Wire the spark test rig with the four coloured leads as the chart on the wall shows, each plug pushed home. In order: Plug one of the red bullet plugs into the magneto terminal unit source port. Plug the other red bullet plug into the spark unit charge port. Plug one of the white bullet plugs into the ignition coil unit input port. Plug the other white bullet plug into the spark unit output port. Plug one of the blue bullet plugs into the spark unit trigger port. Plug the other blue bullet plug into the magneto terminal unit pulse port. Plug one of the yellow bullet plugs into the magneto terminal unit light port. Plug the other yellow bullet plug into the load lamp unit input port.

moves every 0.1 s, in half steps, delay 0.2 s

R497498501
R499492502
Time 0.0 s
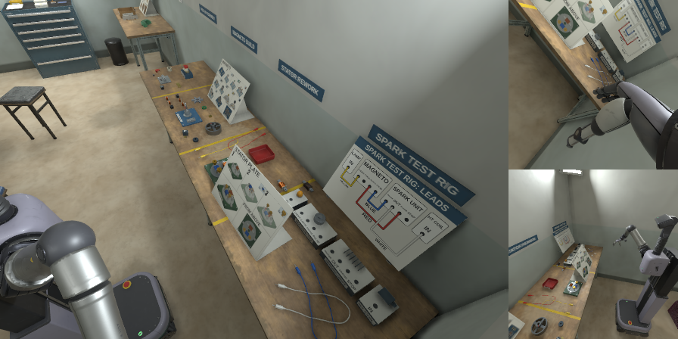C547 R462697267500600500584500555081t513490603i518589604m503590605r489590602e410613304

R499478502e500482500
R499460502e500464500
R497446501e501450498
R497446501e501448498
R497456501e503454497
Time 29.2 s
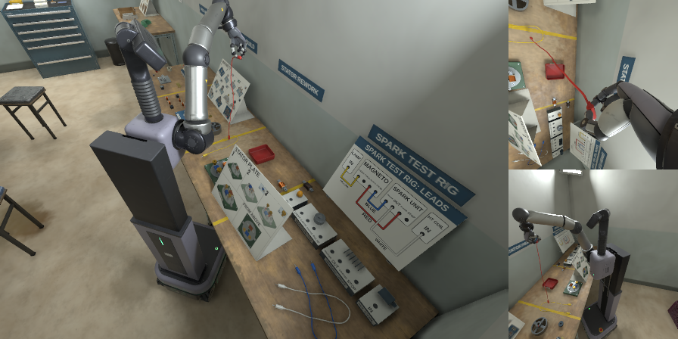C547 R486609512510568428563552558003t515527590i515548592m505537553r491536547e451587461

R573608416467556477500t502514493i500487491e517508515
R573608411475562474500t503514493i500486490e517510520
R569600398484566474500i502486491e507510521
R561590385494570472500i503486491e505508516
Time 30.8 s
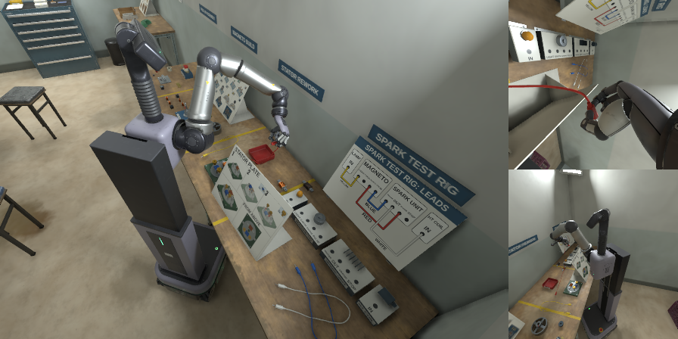C547 R524661432451580465563505423002t515528589i516548591m505537553r491536547e463589461

R588552390511530425500
R587554392511528425500
R586560395510524427500
R584568399508520430500
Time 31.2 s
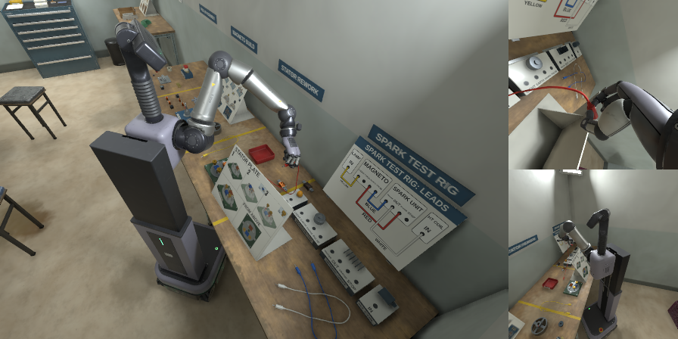C547 R539670412481596480543490410002t515528589i516548591m505537553r491536547e474592460

R581582409510516436500
R578596416512512439500
R570612426517508444500
R563622431520504445500
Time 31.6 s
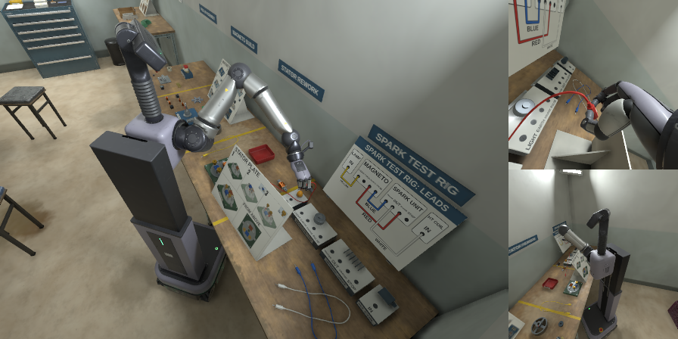C547 R554683394518597485524481405002t515528589i516548591m505537553r491536547e490603462

R557628439525502445500e591642460
R550630444528500443500e579642445
R538618459531496442500e560630443
R525598472530494444500e544604435
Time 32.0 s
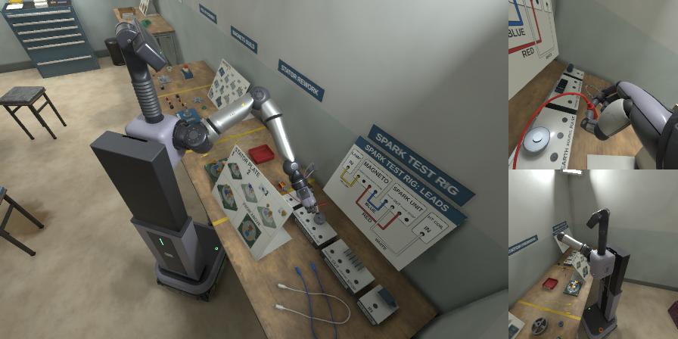C547 R566703382547588493514485402002t515528589i516548591m505537553r491536547e508625458

R511570487525494450500
R503546499518494460500
R498522504511496474500t502512495i502488492
R497508505t501507497i501492495
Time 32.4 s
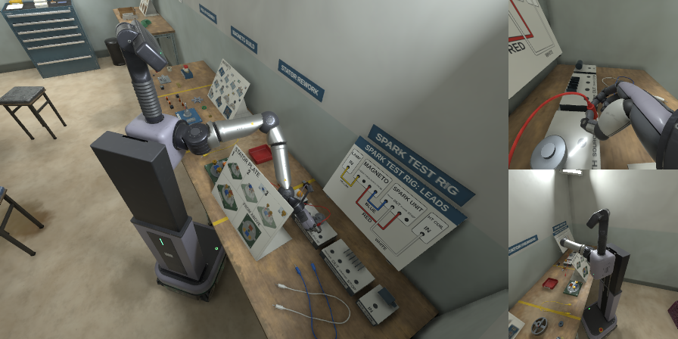C547 R573721377573568508514497401002t515528589i516548591m505537553r491536547e516644448

Rt501505499i500494497
hold
Rt501506498
Ri501493496
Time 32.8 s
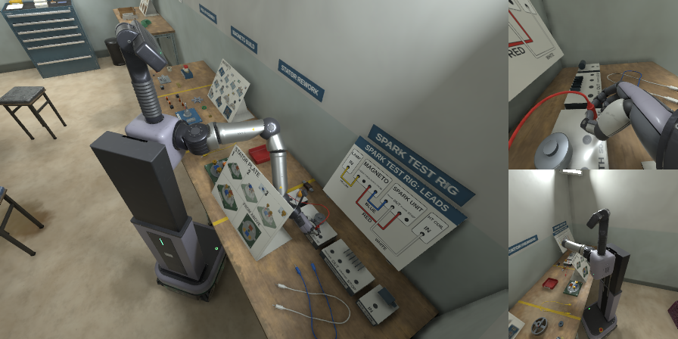C547 R573723377580559512515500401002t515528590i515548591m505537553r491536547e517647445

hold
hold
hold
hold
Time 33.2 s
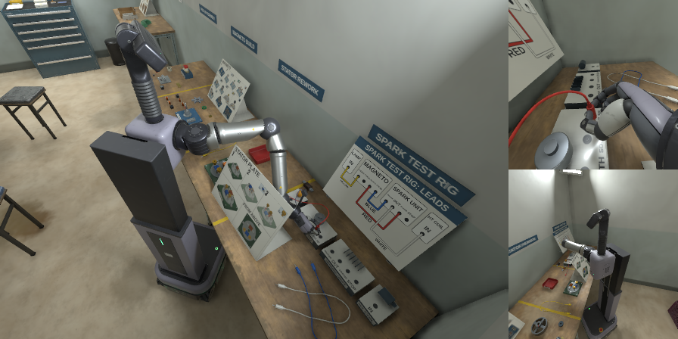C547 R573724378580559512515500401003t515527590i515548592m505537553r491536547e517647445

hold
R499496502
hold
hold
R499498502
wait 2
R498504513502500492500
R497510523503500486500
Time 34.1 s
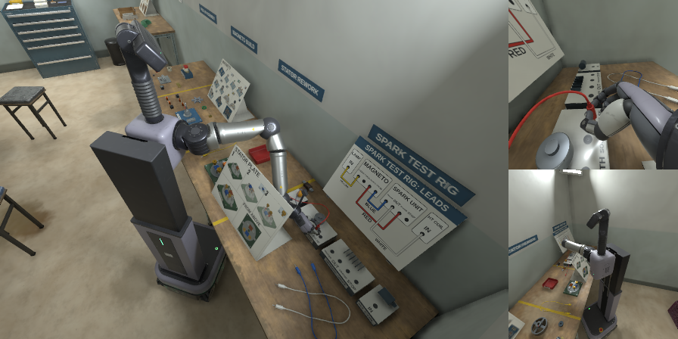C547 R573723378580559512515500401003t515527590i515548592m505537553r491536547e517647445

R496516530503500481500
R496516530503500481500
R496518522501500485500
R497516514501500489500
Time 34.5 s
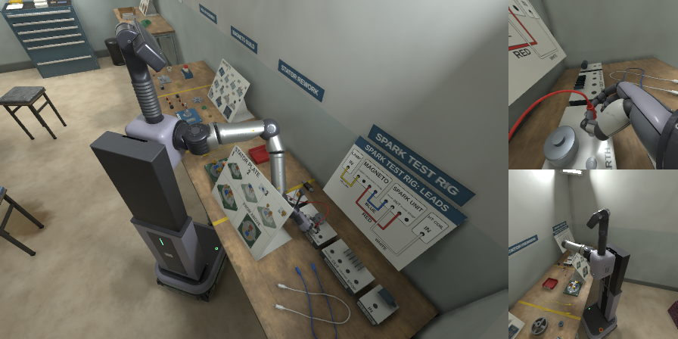C547 R573725381584553513515500401003t515527590i515548592m505537553r491536547e517648445

R496512507
hold
hold
hold
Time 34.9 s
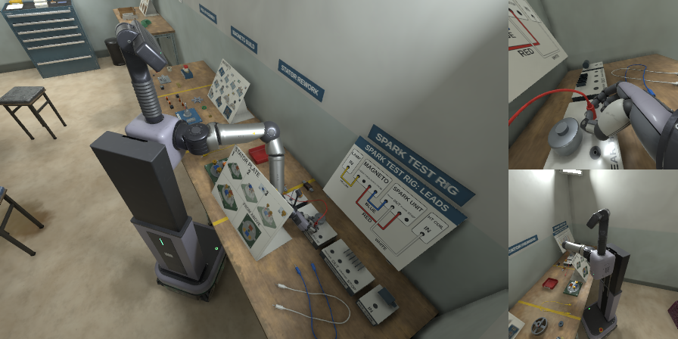C547 R573728384587547513515499401003t515527590i515548592m505537553r491536547e517651445

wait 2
R500500500
R499504502
R499506502
R497506501
